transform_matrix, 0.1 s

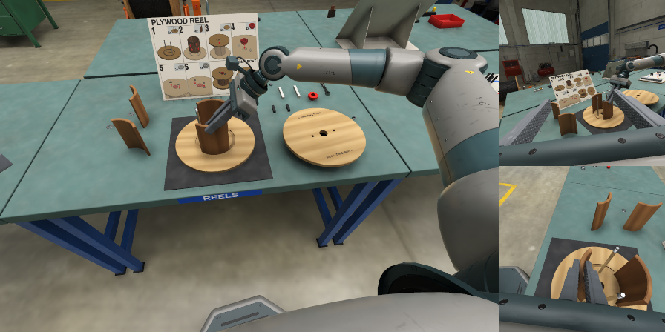R 638 -36 993, 10 69 -72, 99 -15 -1, 12. L 452 324 1200, 75 -65 -7, -65 -76 5, 128. Base. Camera 127 -19 1448, 59 -16 -79, -26 -97 0
right matrix: 0.117 0.988 0.099 0.638 0.707 -0.153 0.690 -0.036 0.697 -0.011 -0.717 0.993; gripper: 0.012
left matrix: 0.086 -0.651 0.754 0.452 -0.008 -0.757 -0.653 0.324 0.996 0.050 -0.071 1.200; gripper: 0.128
base: 0.000 0.000 0.000

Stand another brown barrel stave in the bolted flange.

right matrix: 0.118 0.988 0.099 0.637 0.706 -0.153 0.691 -0.036 0.698 -0.012 -0.716 0.993; gripper: 0.000
left matrix: 0.088 -0.651 0.754 0.452 -0.007 -0.757 -0.653 0.324 0.996 0.052 -0.071 1.200
